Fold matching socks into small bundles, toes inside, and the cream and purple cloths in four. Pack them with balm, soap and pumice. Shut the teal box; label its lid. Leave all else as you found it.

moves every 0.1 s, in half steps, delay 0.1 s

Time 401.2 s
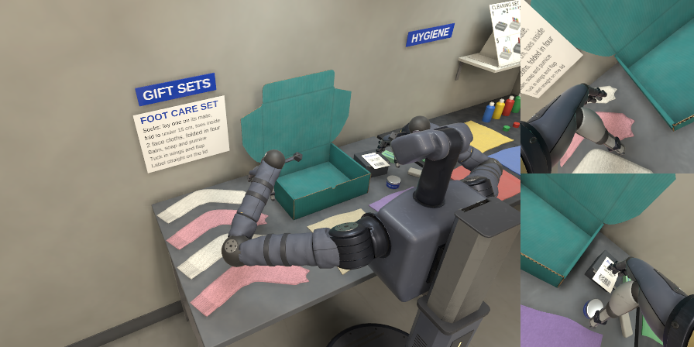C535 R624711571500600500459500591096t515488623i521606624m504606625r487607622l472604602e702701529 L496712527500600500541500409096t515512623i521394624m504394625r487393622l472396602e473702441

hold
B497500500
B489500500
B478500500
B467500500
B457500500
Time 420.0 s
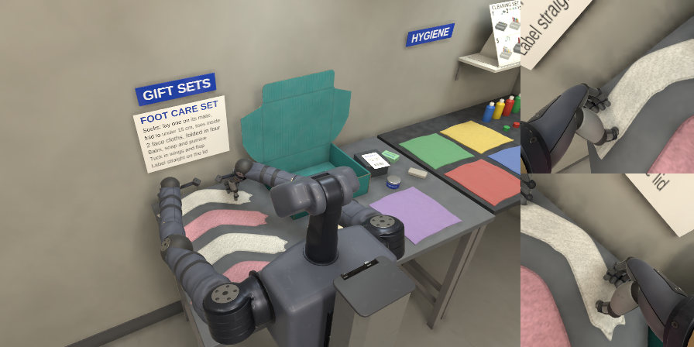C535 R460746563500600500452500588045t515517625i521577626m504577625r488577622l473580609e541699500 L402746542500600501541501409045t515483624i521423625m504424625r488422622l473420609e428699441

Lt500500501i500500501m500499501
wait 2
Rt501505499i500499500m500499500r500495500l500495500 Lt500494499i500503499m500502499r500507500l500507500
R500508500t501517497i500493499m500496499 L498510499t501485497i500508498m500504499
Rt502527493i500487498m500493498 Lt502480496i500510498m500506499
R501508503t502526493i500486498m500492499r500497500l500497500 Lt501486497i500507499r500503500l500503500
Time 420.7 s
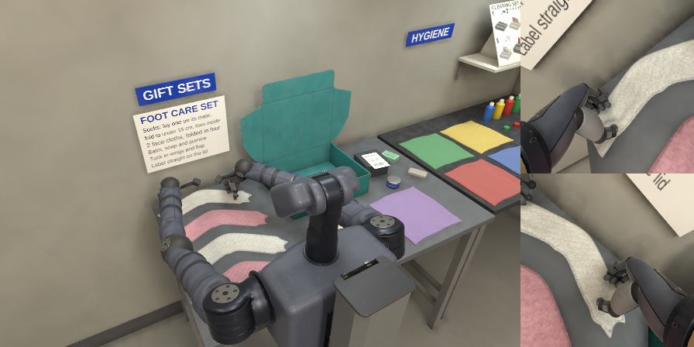C535 R460746563500600500452500587033t515527623i521574624m504575625r488573622l473575609e541699500 L403746542500600501541501409032t515474623i521428624m504426625r488428622l473427609e428699441

Ri500489498m500492499r500496500l500495500 Lt501491498i500506500m500505500r500503500l500503500
R500506500t500502500i500495500m500495500r500494500l500494500 L499508497t500499500i500503500r500504500l500504500
Rt499495503i500499501m500497501r500494500l500494500 Lt499503501i500501500r500504500l500504500
R500508500t499491504i500501501m500500501r500495500l500495500 Lt499505502i500500501r500504500l500504500
Rt499492503i500502501m500500501r500496500l500496500 L500510500t499505502i500499501m500500501r500503500
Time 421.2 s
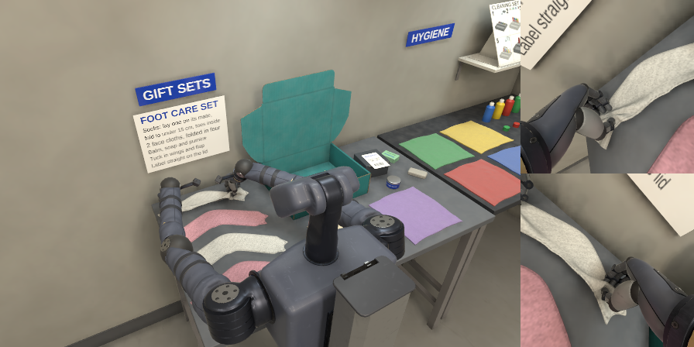C535 R460746563500600501452499588007t516542620i521563624m504565624r488566622l472568609e541699500 L402746542500600501540501409017t516466622i521435624m504432624r488434622l472432609e428700441

Rt500494503r500497500l500497500 Lt499505502i500498501l500502500
Rt500495502r500499500l500499500
Rt500492502i500504501m500502501r500503500l500503500 Lt500505501i500496501m500498501r500497500l500497500
Rt500488502i500507501m500505501r500507500l500507500 Lt500507501i500495501m500497501r500494500l500494500
Rt500487502i500507501r500508500l500508500 Lt500508501r500493500l500493500
Rt499488501i500506501m500505501 Lt500507501i500495501
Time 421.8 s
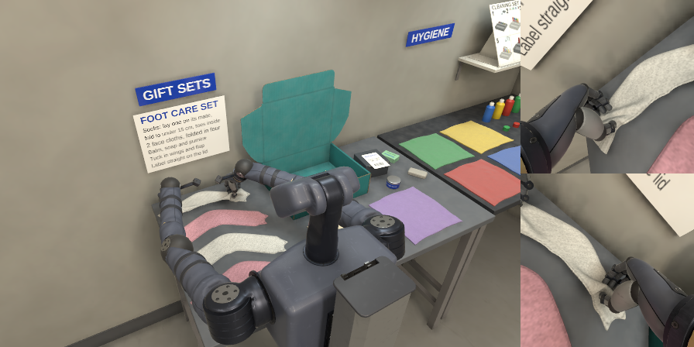C535 R460746563500600501452499587016t515534623i521564624m504566624r488564622l472566609e541699500 L403746542500600501540501409022t515470623i521434625m504432625r488434622l472432609e428700441

Rt499489501i500505501m500504501 Lt500506500m500497500r500498500
Rt500491501 Lt500505500i500496500
Rt500493501 Lt500505501i501496500
Rt501504500i500498500m500499500r500495500l500495500 Lt500496500i500502500m500501500r500507500l500507500
R502510501t502520496i500490498m500495499 L498510499t501483496i500510498m500505499
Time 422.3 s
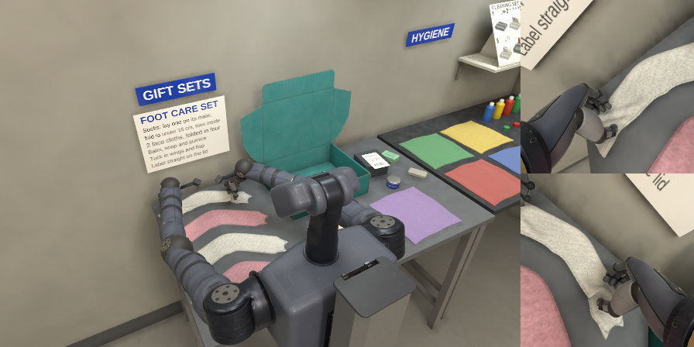C535 R460746563500600501452499587035t515522624i521572625m504571625r488571622l472573609e541699500 L403746542500600501540501409034t515478624i521429625m504429625r488429622l472427609e428700441

Rt503534489i500483495m500491497 Lt503469490i499518496m500509498
Rt504536485i500481494m500489497r500497500l500498500 Lt504466486i499519494m500510497
R500508500t503523490m500491498r500496500l500496500 L498510499t503477490i500513496m500508498r500502500l500502500
R500506500t501509497i499492498m500496500r500496500l500496500 Lt501490496i500509497r500504500l500504500
Rt501506498i499492498r500496500l501495500 Lt501493498i500508498m500503500r500504500l500504500
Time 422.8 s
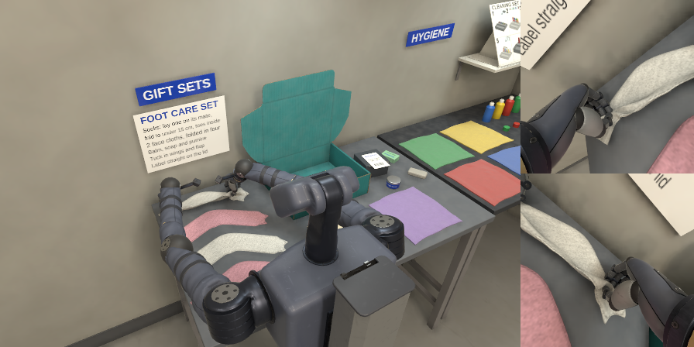C535 R460746563500600500452500588000t516547618i521561623m504561623r488565622l472567609e542700500 L403747542500600501540501409000t517454618i520441623m504438623r488436622l472434609e428700441

R499508502t500501500i499494499m500499500r500496500l501496500 Lt500498501i500506499m500502501r500504500l500504500
Rt500498502i500496500m500499501l500497500 Lt499502502i500504500m500501501r500503500l500503500
R499510502t500495503i500498500m500500501r500497500l500498500 Lt499504503i500503500r500503500l500503500
Ri500498500l500498500 L498512499t499504502i500501500
Rt500496502r500498500l500498500 Lt499507502i500498501m500499501r500499500l500498500
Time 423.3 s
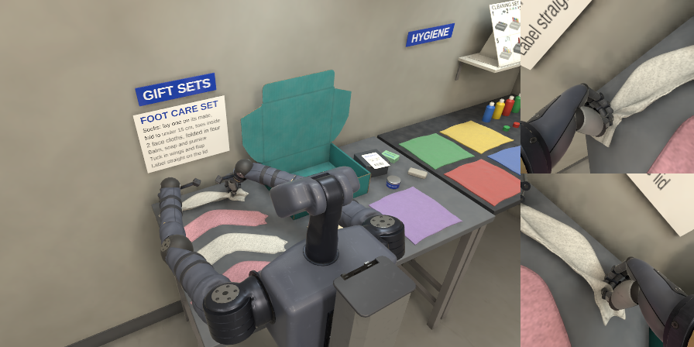C535 R460746563500600501452499587002t515543621i521559624m504560624r488559622l472561609e541699500 L403746542500600501540501409001t516458621i521443624m504440624r488442622l472440609e428700441

Rt501502500i500497500m500499501 Lt499510503i500496502m500499502r500497500l500496500
Rt501506498i500495499m500498500 Lt499511503i500495502
Rt502517493i500489497m500495499r500499500l500499500 Lt500500501i500498501m500499501r500503500l500503500
Rt503523488i499485494m500493497r500498500l500498500 Lt502484495i500506498m500503499r500505500l500505500
Rt503521490i499487495m500494498 Lt503473489i499513495m500506497
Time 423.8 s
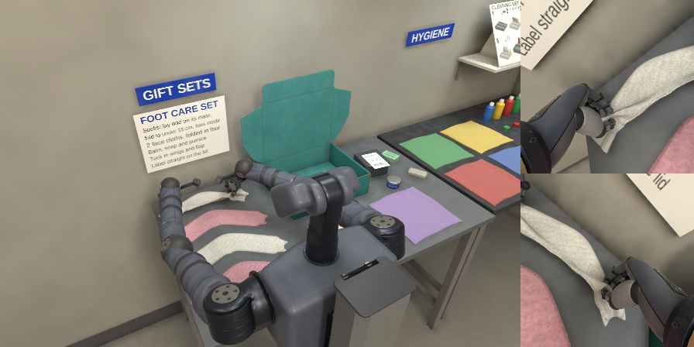C535 R460746563500600501452499587000t515543622i521558624m504558624r488557622l472559609e541699500 L403746542500600501540501409009t515465624i521441625m504440625r488441622l472439610e428700441

Rt503517492i499488496r500498500 Lt502478491i499511496l501503500
Rt504526485i499483493m501493497l500499500 L498512499t503474486i499515494m500507497r500501500
R502510501t504527485i499482493m501492497 Lt504473485i500516493m501508497
R502512501498500499500t505530483i499480492m501491497r500499500l500499500 Lt505469482i500519492m501509497r500501500
Rt506530482i500479491m500491496 Lt505468481i499520491m501510496r500501500l500501500
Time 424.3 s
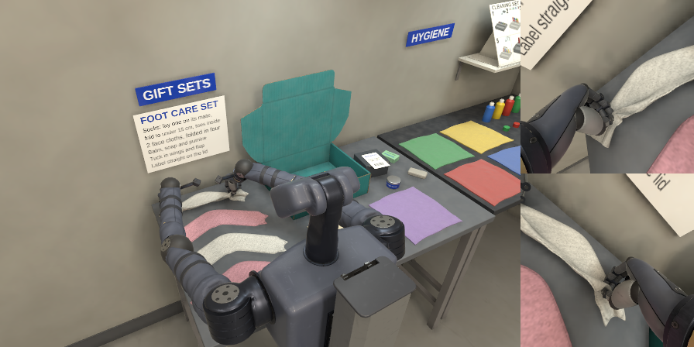C535 R460746563499600501451499587000t515544621i519558624m504557624r488555622l472557609e541700500 L402746542500600501540501409000t517457622i522443624m504442624r488445622l473443610e428700441

Rt506531481i501478491m500491496r500498500l500498500 Lt503467480r500502500
Rt507532481m501491496 Lt503480487i494513494m500507497r500502500l500502500
R500510500 Lt505485490i498513494
R499502502500500500500m501490496 L499502502500500500500t502518510i501494504m500498504r500503500l500504500
Rr500499500l501499500 Lt502516510i501496504m501500503r500505500l500506500
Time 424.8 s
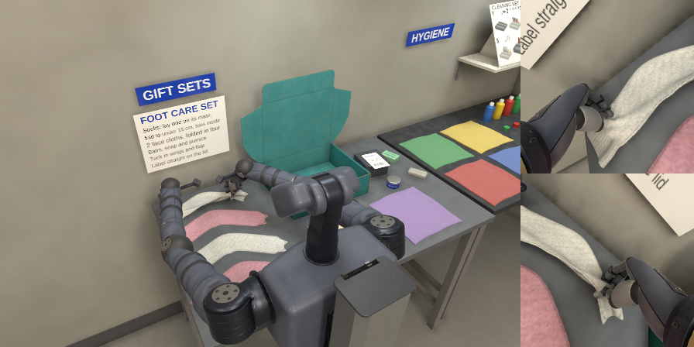C535 R460746563499600501452499587000t517546621i527556625m505556624r488553622l472555609e542699500 L403747542500600501540501409000t514441615i522451622m503448622r488447622l473445610e429700441

R499504502m500489495 Lt501514509i498498503m500501503r500506500
Rt504530481 L498508499t501511506i499502501m500503501
Rl500499500 Lt501510505i499504499m501505500
Ri493480491r500499500 Lt502507503i499505498m501502499
Lt504491495i498514494m501506496
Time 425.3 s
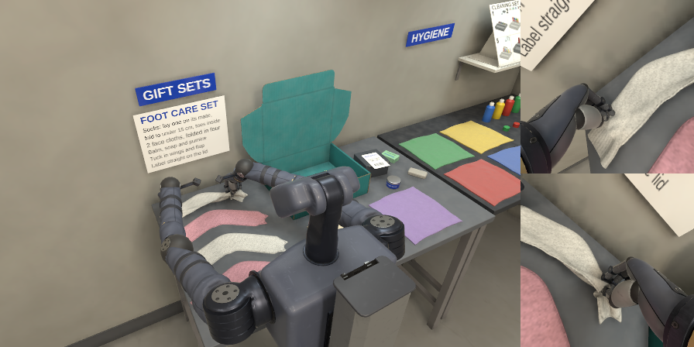C535 R460746563499600501451499587000t517547621i527556625m503555624r488552622l473554609e542699500 L403746542499600502540502409000t514444620i522448626m503450626r488453622l472451610e428700441

Ri495478490 Lt506478486i497521490m501510494
Rt507530482i500476489 Lt506474482i496524488m502512493
Rm502489495 Lt506476483i496522489m502511494
Li497520489m503509495r500499500
Ri497476489 L499504497t506488492i498511494m502503498r499493501l498495501
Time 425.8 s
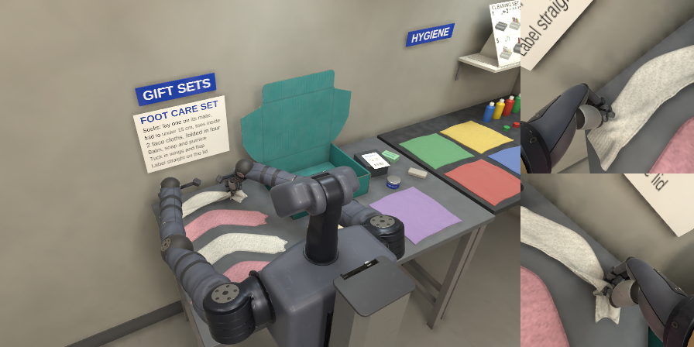C535 R460746563499600501451499587000t515548621i523558626m503556625r488551622l473553609e542699500 L403746542500600502540502409000t513441618i521452625m503452624r488454622l472451610e428700441

Rm501488494r500499500l500499500 L499498497496500498500t501516504i500492501m499487502r499483502l497481502
Ri497475489 L500494496496498498500t500537506i501470502m500473502r499468500l498472501
Rt506530481 L503492495498496499500t501545508i502466503m499469502r500475500l501473499
L503496495499492502500t501544509i500470503m499472503r501486498
L504498495501490503500t501538506i499477501m500482501r501492499l502491498
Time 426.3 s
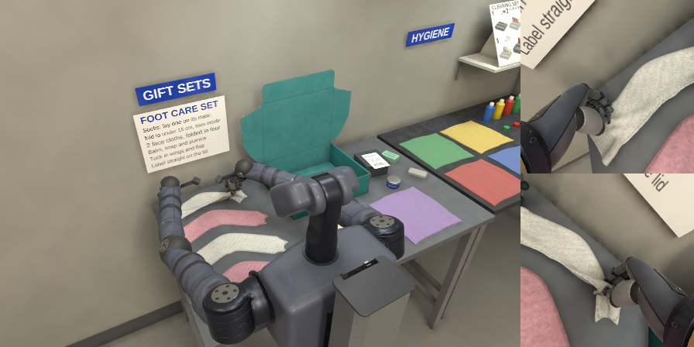C535 R460746563499600501451499587000t514548621i521559626m503556625r488550622l472552609e542699500 L403745541500600500543500410023t514466623i523429626m504428626r487423623l471422611e428700440

L505500494502488501500
L506502492502488501500
L505502494502488501500
L507500495500488500500
L507500495500488500500
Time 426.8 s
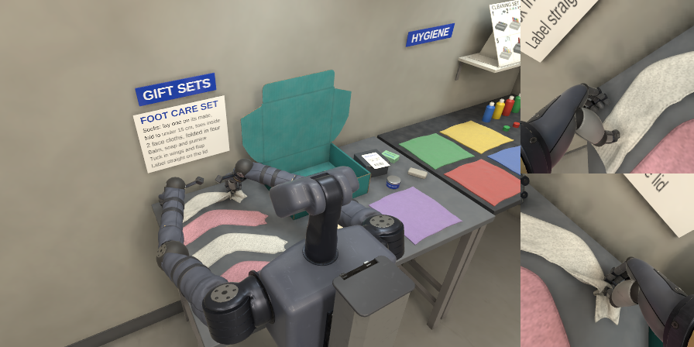C535 R460746563499600501451499587000t514548621i521559626m502556625r488550622l472552609e542699500 L404745539499600501553502415056t515489624i521418625m504418625r487418622l472416609e425703438

L507500495502488501500
L505502494502490501500
L505502494502490501500
L506500496502492501500
L505500498499494502500
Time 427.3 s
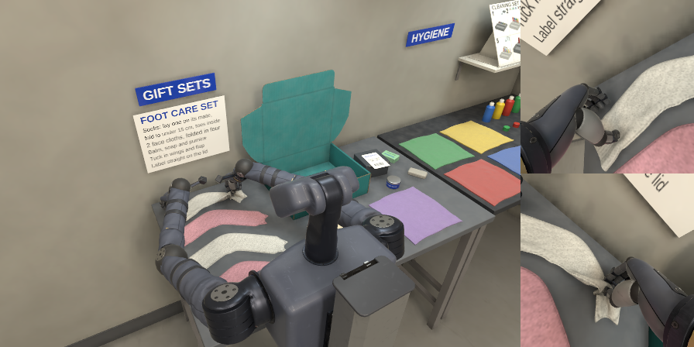C535 R460746563499600501451499587000t514548621i521559626m502556625r488550622l472552609e542699500 L406745537498600503561504421056t515489624i521418625m504418625r487418622l472416609e425705436

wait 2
L500500500
hold
L500502500
L500504500499496497500
L501506498499492497500
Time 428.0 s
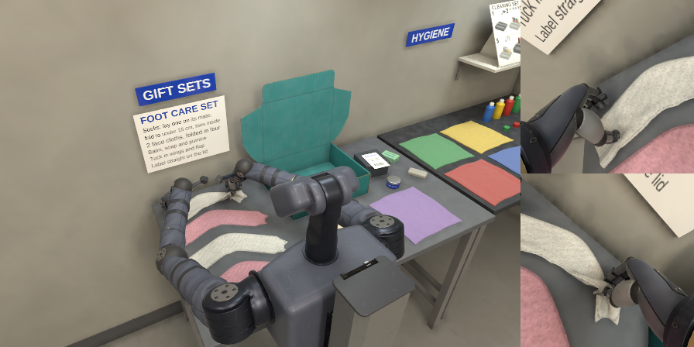C535 R460746563499600501451499587000t514548621i521559626m502556625r488550622l472552609e542699500 L407745537497600502563504422056t515489624i521418625m504418625r487418622l472416609e425705436

L503504499499488497500
L503506499497488496500
hold
hold
Lt501500500
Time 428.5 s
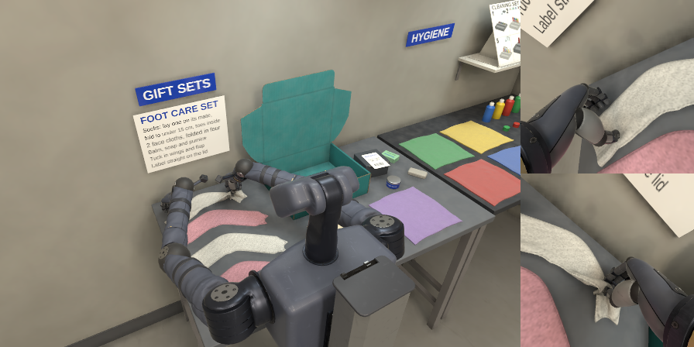C535 R460746563499600501451498587000t514548621i521559626m502556625r488550622l472552609e542699500 L407746537500600501569501428056t514489624i521418625m504418625r487418622l472416609e426705438

L502504501
L502506501
L499508502
hold
L500510500
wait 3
Lt502501501
L499512502t502499501i500502500m500502500r500501500l501501500
Lt501495500r500506500l501506500
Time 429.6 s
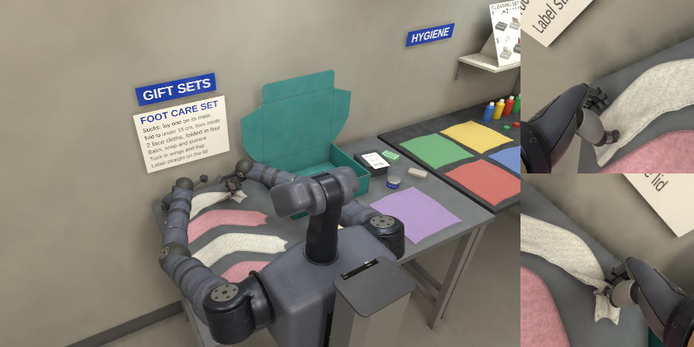C535 R460746563499600501451498587000t514548621i521559626m502556625r488550622l472552609e542699500 L407746537500600501569500428056t514488624i521418625m504418625r487418622l472416609e427705438

L500512500t501499500r500501500l500501500
Lt501494500i499503500m500502500r500505500l500505500
Lt502498500i500502500m500502500r500500499l500499500
Lt502496500i500502500r500504500l500504500
Lt502488499i500505500m500503500r500503500l500503500
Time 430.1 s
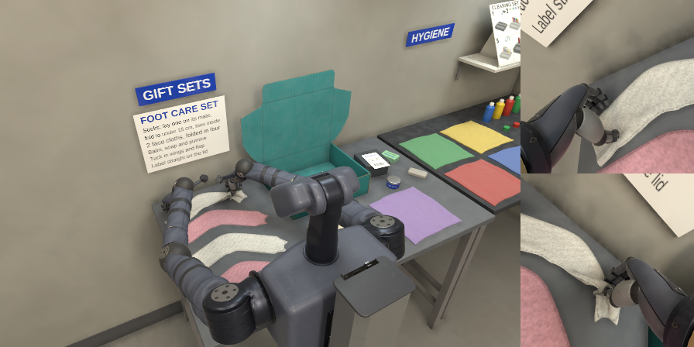C535 R460746563499600501451498587000t514548621i521559626m502556625r488550622l472552609e542699500 L407746537500600501569500428051t514487624i521421625m504421625r487422621l473420609e427705438

Lt502480497i500509499m500505499r500504500l500504500
Lt502478496i500510498m500506498r500503500l500503500
L497512501t502485497i500509499m500507499r500505500l500505500
Lt501495500i500504500r500505500l500505500
L498510499t500502502i500501501m500502501r500503500l500503500
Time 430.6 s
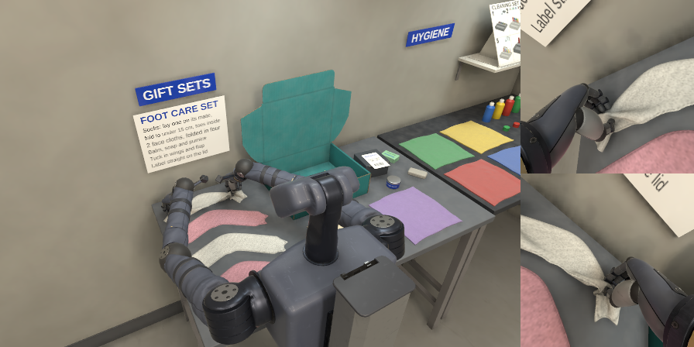C535 R460746563499600501451499587000t514548621i521559626m502556625r488550622l472552609e542699500 L407747537500600501569501428020t516465621i521432624m504428624r487428622l472427609e427705438

Lt499509503i500497501m500498501r500498500l500498500
Lt499514503i500494501m500496501r500495500l500495500
Lt499515503i500493501
Lt500516502i500494500
Lt500515502i500498500r500499500
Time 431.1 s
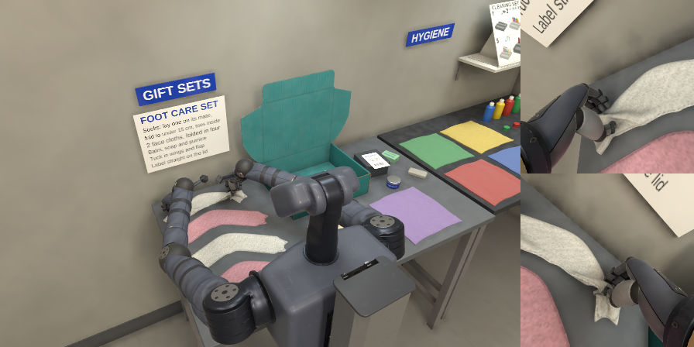C535 R460746563499600501451498587000t514548621i521559626m502556625r488550622l472552609e542699500 L407746537500600501569501428031t515473623i521426625m504426625r487426622l472424609e427705438

Lt500514501
Lt500507501i500502500m500502500r500502500l500502500
L500516500t501495500r500505500l500505500
Lt502486498i500505499m500503499
Lt503479496i500508499m500504499
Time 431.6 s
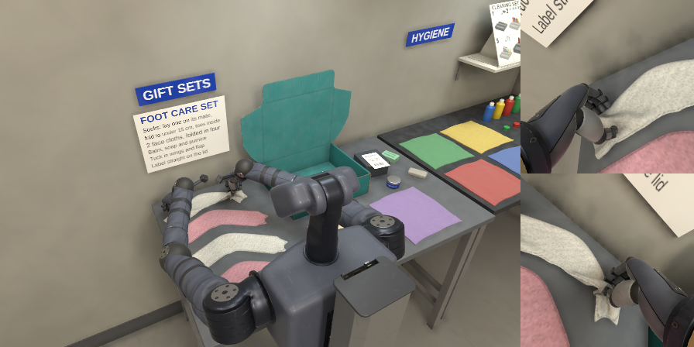C535 R460746563499600501451498587000t514548621i521559626m502556625r488550622l472552609e542699500 L407746537500600501569501428037t514479624i521427625m504428625r487429622l472427609e427705438

Lt503480495i500509498m500504498r500502500l500502500
L496512500i500507499m500505499r500503500l500503500
Lt500494499m500504500r500504500l500504500
L499512497i499504500m500503500
Lt499501501m500502500r500503500l500503500
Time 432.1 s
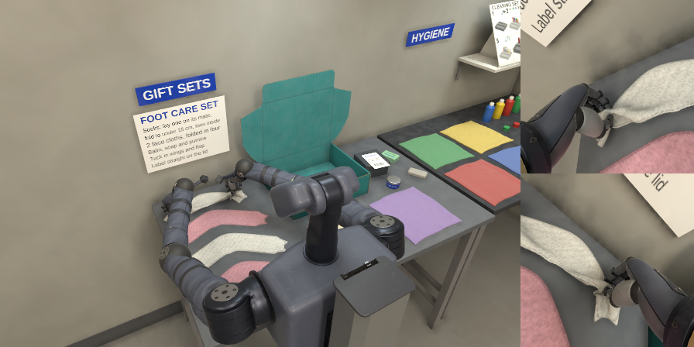C535 R460746563499600501451499587000t514548621i521559626m502556625r488550622l472552609e542699500 L407747537500600502569501428009t517458619i521435624m504433624r487433622l472431609e427705438

Lt499504502i500501500r500503500l500503500
L499514497t499505502m500501500r500503500l500503500
Lt499506502i500500501m500500501r500501500l500501500
Lt499511504i500498502r500499500l500499500
Lt499507503i500497501m500498501r500501500l501500500
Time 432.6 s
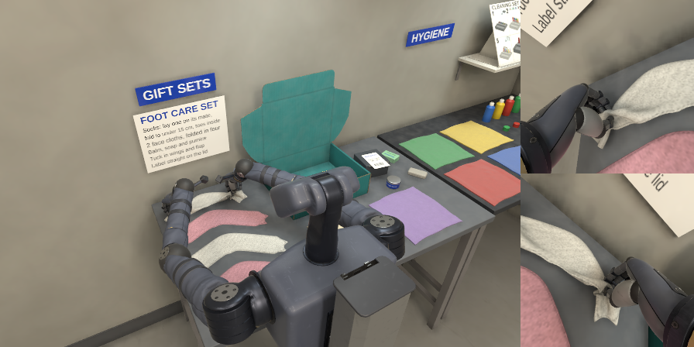C535 R460746563499600501451499587000t514548621i521559626m502556625r488550622l472552609e542699500 L407747537500600502569502428010t516461621i521436624m504435624r487437622l472435609e427706438

L498516499t500497500i500501500m500501500l500501500
L498516499t501490497i500505498m500504499r500502500l500502500
Lt501491497m500504499
Lt501490496i500507498m500504499r500501500l500502500
Lt501493497i500506499r500501500
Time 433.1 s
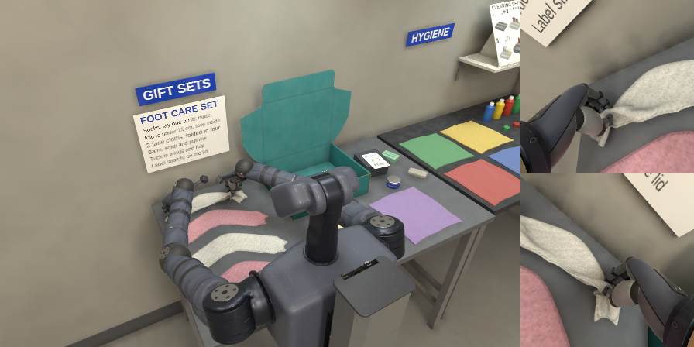C535 R460746563499600501451499587000t514548621i521559626m502556625r488550622l472552609e542699500 L407747537500600502569501428004t516456621i521438624m504437624r487438622l472436609e427706438

hold
Lt501493498r500501500
Li500506499m500503500r500501500l500501500
hold
Lt501492496i500507498r500502500l500501500
Lt501491496m500504499l500501500
hold
Li499507498
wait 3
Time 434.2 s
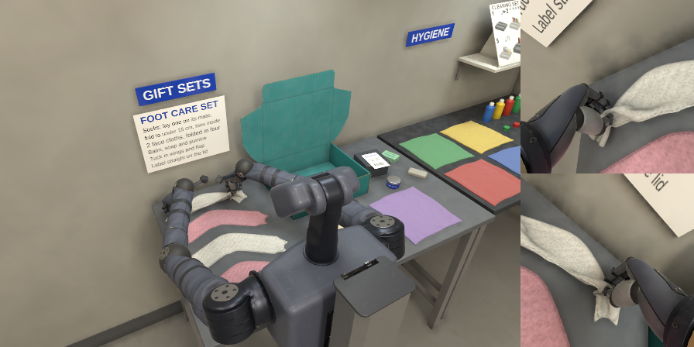C535 R460746563499600501451499587000t514548621i521559626m502556625r488550622l472552609e542699500 L407747537500600502569502428001t516455621i521439624m504440624r487441622l472439609e427706438

R499500502 L499508497
R499494502 L497502496
R500484500 L496494498498502499500l500501500
R503476499 L495484497498504499500
R503472499 L495474497498506499500r500501500
R502470496498500499500 L496468500500506500500
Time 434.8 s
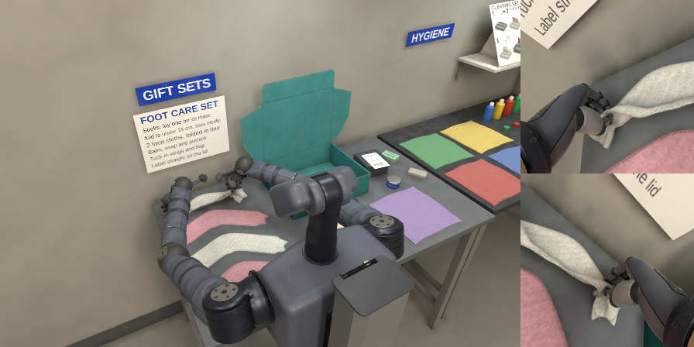C535 R460742563499600501452499587000t514548621i521559626m502556625r488550622l472552609e543698501 L406744537500600501568500426001t516455621i521439624m504440624r487441622l472440609e426705437

R503468495 L496466500499506502500
R503466495 L495466497498508499500
R504464493 L495464497498508499500
R507464490499500497500 L495462497500508500500
R508468488 L496466498500508500500
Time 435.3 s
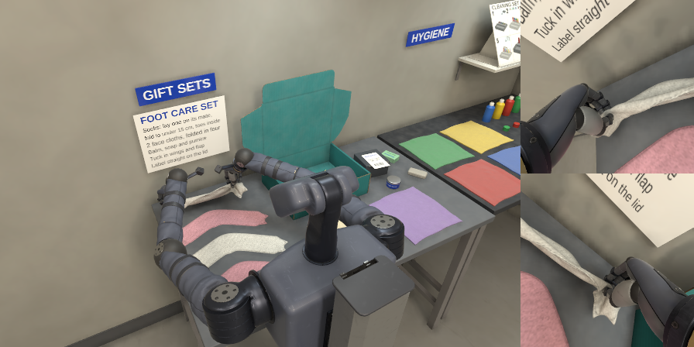C535 R461733561500600500451500587000t514548621i521559626m502556625r488550622l472552609e544694502 L405735536500600500562500422001t516455621i521439624m504440624r487442622l472440609e424701438

R507472486 L499470497498508499500
R510474480 L502472492498506499500
R512474475 L506472483500504500500
R516476468 L510474474
R518478464 L512476466500502500500
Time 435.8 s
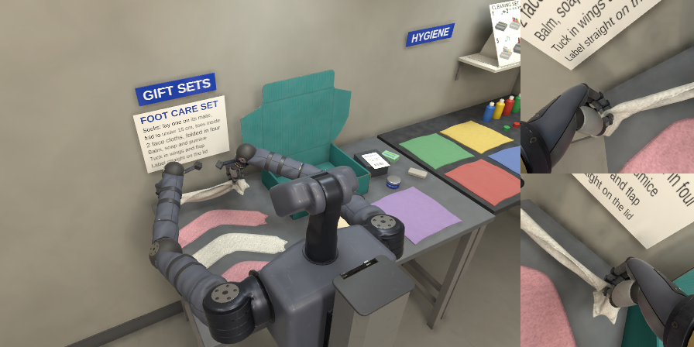C535 R464725556501600500451500587000t514548621i521559626m502556625r488550622l472552609e549692504 L406726533500600499558499418001t517455621i521439624m504440624r487442622l472440609e421698436

R517480461e527508504 L515476461500504500500
R519480460 L518478458498504499500
R520482459 L519484456498504499500
R519486456 L520486454500504500500e473508469
R518490458 L519490456
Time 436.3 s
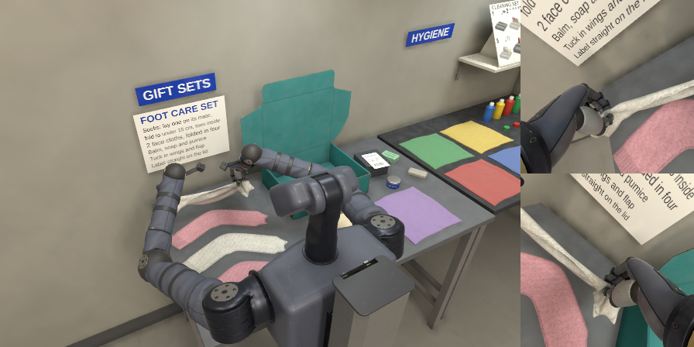C535 R469720545500600500451500587000t514548621i521559626m502556625r488550622l472552609e557693506 L411721522500600499555500416001t517455621i521439624m504440624r487442622l472440609e415702428

R518492460 L518494460498502499500
R519498460 L517496461
R519500460 L518500462498502499500
R518500462 L518500462
R517500461498500499500 L517500461
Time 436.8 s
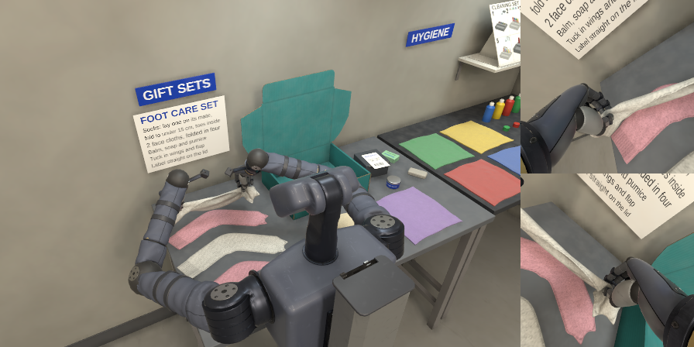C535 R474718534500600500452500587000t514548621i521559626m502556625r488550622l472552609e563694507 L416719511500600499553499415001t517455621i521439624m504440624r487442622l472440609e409705421

R518502460 L517500461
R518502460e516512499 L518500462
R519500460e510512498 L518502462
R519500460 L518502460
R518502460 L518502460
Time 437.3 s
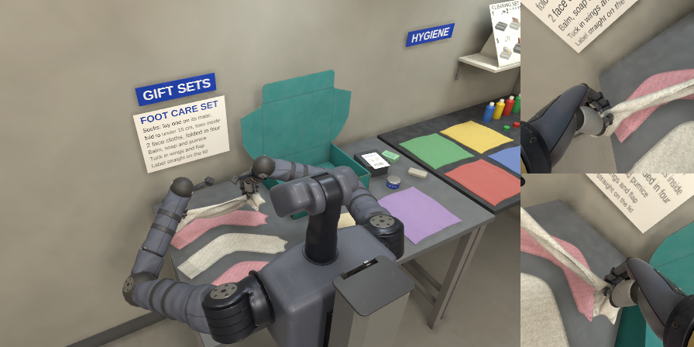C535 R479719522501600500452501588000t514548621i521559626m502556625r488550622l472552609e567696507 L421720500500600499553499415001t517455621i521439624m504440624r487442622l472440609e406708414

R518502460 L517502461
R517502461 L518502464
R517504461 L518502464
R516506463 L518504464
R515506465e513498502 L515508465
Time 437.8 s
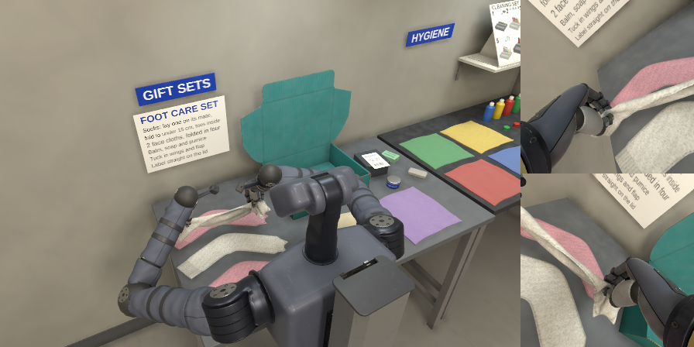C535 R484719511501600500452500588000t514548621i521559626m502556625r488550622l472552609e571698507 L425720490500600499553499415001t517455621i521439624m504440624r487442622l472440609e404711408

R513510469e512486503 L513510469e491504478
R513514473e513494502 L511514472
R512514475e507504499 L511516477
R509514478 L510514480
R509514482 L506514483
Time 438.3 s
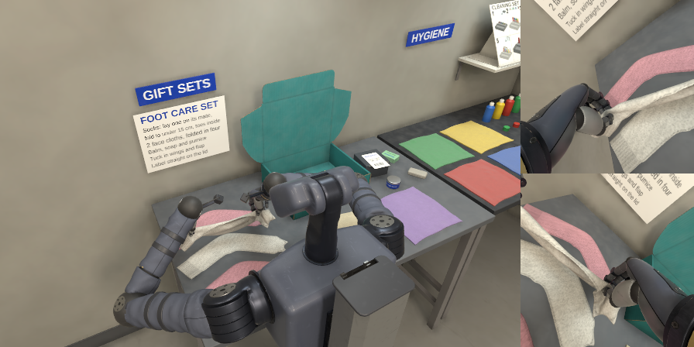C535 R488723503501600500452500588000t514548621i521559626m502556625r488550622l472552609e573697507 L429724482500600499553499415001t517455621i521439624m504440624r487442622l472440609e402713402

R507512486 L505512485
R503510488 L505508489
R504508491e504492502 L504506491
Re505488503
hold
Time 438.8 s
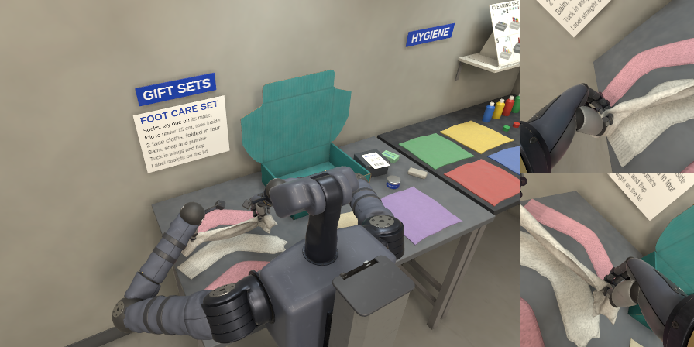C535 R489726500501600500452501588000t514548621i521559626m502556625r488550622l472552609e574698507 L430726478500600499553499415001t517455621i521439624m504440624r487442622l472440609e402715399

L500500500
hold
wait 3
R498502504 L498502504
R496506507 L496506507
R496510509 L497510512
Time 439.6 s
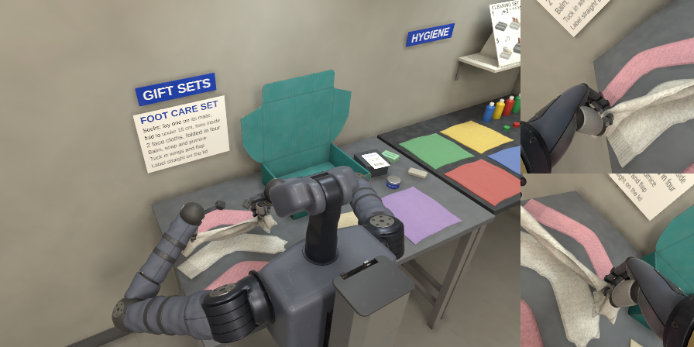C535 R489726501501600500452501587000t514548621i521559626m502556625r488550622l472552609e575697507 L430727479500600499553499415001t517455621i521439624m504440624r487442622l472440609e402715399

R494514513 L496512513
R496516513 L493514514502500501500
R497518512502500501500 L493516514
R497520510 L495516511
R498520508 L496518507503500499500
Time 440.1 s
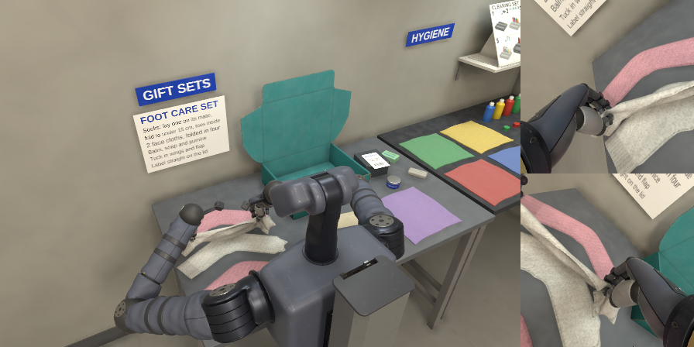C535 R488730504501600500451500587000t514548621i521559626m502556625r488550622l472552609e575699506 L428731483500600499553499415001t517455621i521439624m504440624r487442622l472440609e403716399

R498518504 L498518504
R500520500499500502500 L501518498
R503520495 L503518495
R505518489 L505518489
R507518486 L507518486
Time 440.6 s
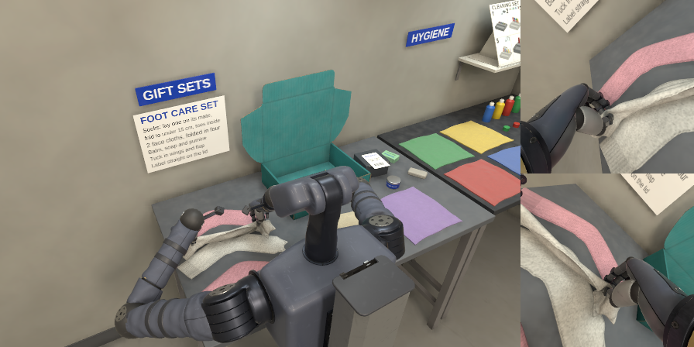C535 R488736504500600500452500587000t514548621i521559626m502556625r488550622l472552609e577701506 L429736483500600500553500415001t517455621i521439624m504440624r487442622l472440609e403718397

R508518484 L506518483
R508516484 L507518481
R509516482 L508514484
R509514482 L508514484
R509514482 L508512484
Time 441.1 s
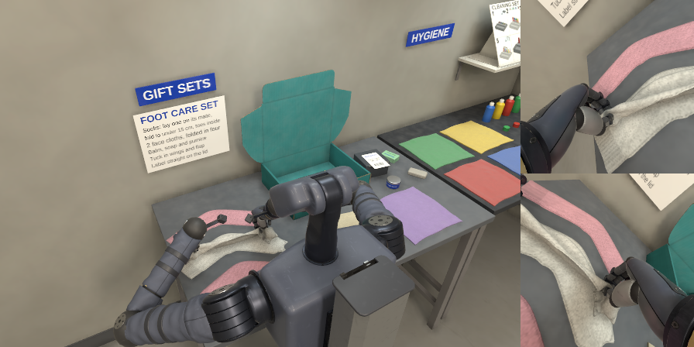C535 R490741499500600500452500588000t514548621i521559626m502556625r488550622l472552609e578704505 L431741478500600500553500415001t517455621i521439624m504440624r487442622l472440609e403720393

R509512482 L507512481
R511510483 L507512481
R508508484 L506508483
R506508487 L506506487
R505506489 L503504490
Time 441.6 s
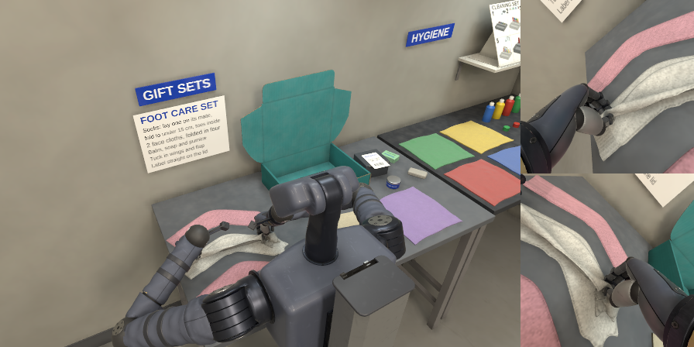C535 R492744495500600500452500588000t514548621i521559626m502556625r488550622l472552609e579706504 L433744473500600500553500415001t517455621i521439624m504440624r487442622l472440609e403722388

R504502491 L502504492
hold
hold
R500502500
hold
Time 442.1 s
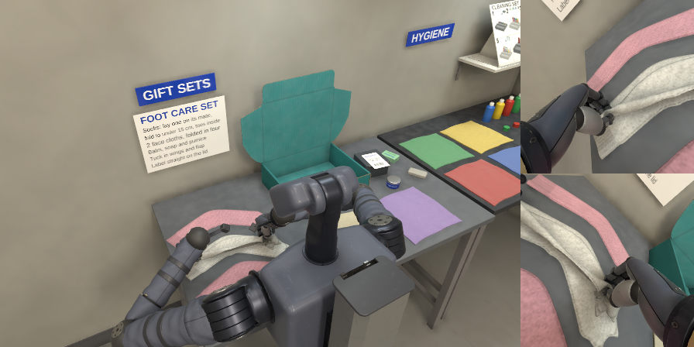C535 R493744493500600500452500588000t514548621i521559626m502556625r488550622l472552609e579707504 L433744472500600500553500415001t517455621i521439624m504440624r487442622l472440609e403722387

hold
R501500498t505522489i499480492m502491496r500502500l500502500 L501500498
R502500496500502500500t502502499i500492497m502499499r500506500l500505500 Lt500492497
R502500496t501488503i501500499m501503500r500508500l500507500 L501500498500498500500t500494498i500506499
R502500496500502500500t501486503m501503500r500507500l500507500 L501500498t500495498i500505499m500502499
R503500495500504500500t501483503i500504499m501506499r500507500l500506500 Lt500499500i500503500m500501500r500498500l500499500
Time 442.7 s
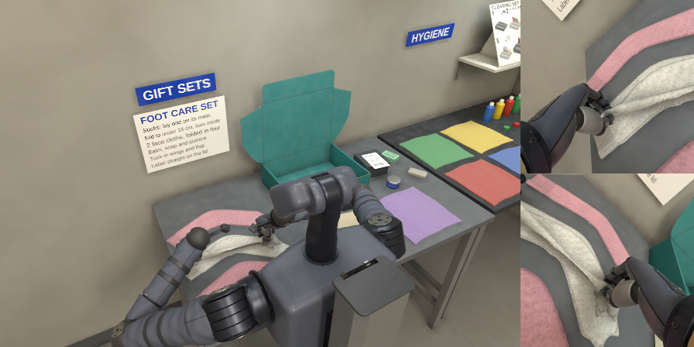C535 R493744493500600500452500588000t514546621i521559626m503557626r488554622l472555609e579707504 L433744472500600500553500415001t517455621i521439624m504440624r487442622l472440609e403722387

Rm500505500l500506500 L501500498499498502500t499508502i500499500m500497501r500495500l500495500
R502500496i500506500m500506500r500506500l500507500 L502500496t499516503i500495501m500494501r500491500l500492500
R503502495500502500500t500497500r500505500l500506500e496494503 L501500498500498500500i500496501m500496501r500495500l501495500
Rt500497500i500504501m500504500r500505500l500505500 Lt499514501i500493500m500493500r500493500l501493500
R502500496501502498500t500497500i500504500m500504500r500504500l500504500 L501500498498498499500t499505500i500498500m500498500r500498500l500497500
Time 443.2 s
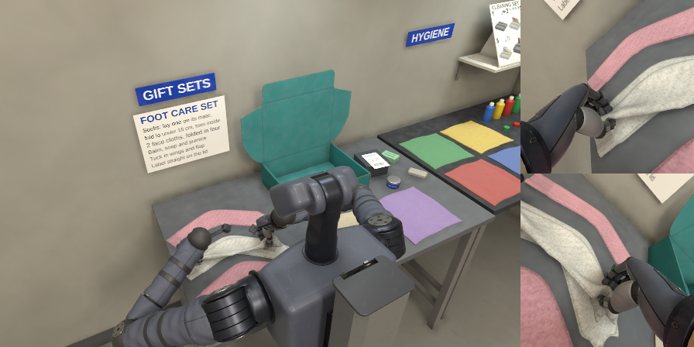C535 R493744492500600500454500589021t515529625i521564625m504564625r488564622l472566609e578707504 L433744471500600500555500416015t516466624i521437625m504436625r487436622l472434609e403722387

R503500495t499495500i500504500m500504500r500504500l500504500 Lt500507500i500493500m500493500r500493500l500493500
R503500495500502500500t499495500m500503500e496490503 L501500498500498500500t500503500i500497500m500497500r500497500l500497500
R502500496500504500500t500492500i500504500m500504500r500505500l500505500e496480507 Lt500507500i500493500m500493500r500493500l500493500
R502500496t500493500i500504500m500504500e495480506 L501500498500498500500t500503500i500497500m500497500r500497500l500497500
R500500496500502500500t500492500i500505500m500505500r500505500l500505500 Lt500507500i500493500m500493500r500493500l500493500
